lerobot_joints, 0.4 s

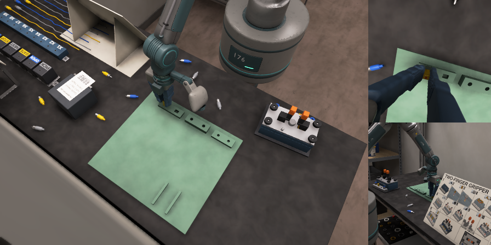R joints 15 39 107 1 34 -13, 547 -137 42, 1 0 -100, 4 100 0, 13. Torso joints 220. Base. Camera 948 195 810, -41 -27 -87, -53 85 -1
{"j1.pos": 15.0, "j2.pos": 38.6, "j3.pos": 106.9, "j4.pos": 0.6, "j5.pos": 33.8, "j6.pos": -13.2, "grip.pos": 14, "t1.pos": 219.8, "forward.pos": 0.0, "left.pos": 0.0, "turn_left.pos": 0.0}

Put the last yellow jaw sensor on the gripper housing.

{"j1.pos": 12.4, "j2.pos": 30.0, "j3.pos": 111.8, "j4.pos": 0.5, "j5.pos": 37.5, "j6.pos": -11.0, "grip.pos": 9, "t1.pos": 219.9, "forward.pos": 0.0, "left.pos": 0.0, "turn_left.pos": 0.0}
